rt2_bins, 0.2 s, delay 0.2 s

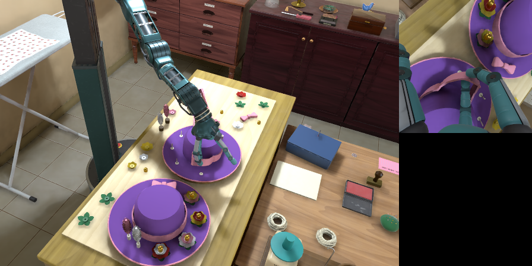R 352 -652 106, -11 -45 -88, -97 23 0, 71, tips 0 -113 136, 9 5 151, -8 4 151. Base. Camera 211 -1465 1001, 11 73 -68, 99 -10 5

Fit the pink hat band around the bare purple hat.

0 117 133 124 142 125 120 159 128 128 128 128 128 128 128 128 128 128 128 128
